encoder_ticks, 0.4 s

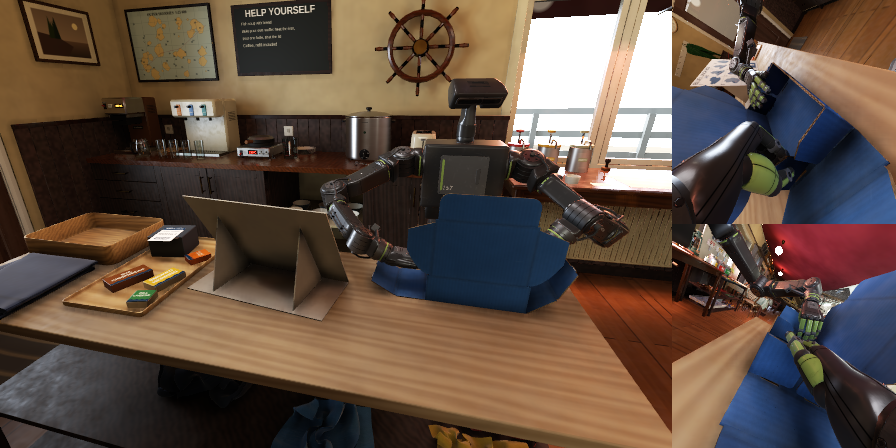R joints 67 46 -80 80 143 -59 -78, 476 -107 6, -12 47 -87, 7 88 47, 26, tips 54 106 72, 26 141 100, 4 153 102, -18 144 98, -38 124 83. L joints 55 38 -43 94 84 -77 -59, 524 132 46, 31 -5 -95, 7 100 -3, 0, tips 15 -39 123, 20 -52 126, 4 -50 125, -12 -48 121, -27 -49 109. Torso joints 327. Base. Camera 1386 -122 518, -90 -25 -36, -26 97 -1
2812,2572,1137,2955,3672,1376,1166,26,54,106,72,26,141,100,4,153,102,-18,144,98,-38,124,83,2670,2475,1564,3113,3008,1176,1371,0,15,-39,123,20,-52,126,4,-50,125,-12,-48,121,-27,-49,109,327,0,0,2048

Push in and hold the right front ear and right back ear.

2806,2566,1130,2945,3664,1378,1164,30,54,103,77,27,143,97,4,153,102,-18,144,97,-41,122,86,2669,2473,1562,3105,3008,1175,1369,0,14,-54,117,19,-38,120,4,-46,123,-12,-43,120,-27,-49,109,326,0,0,2048
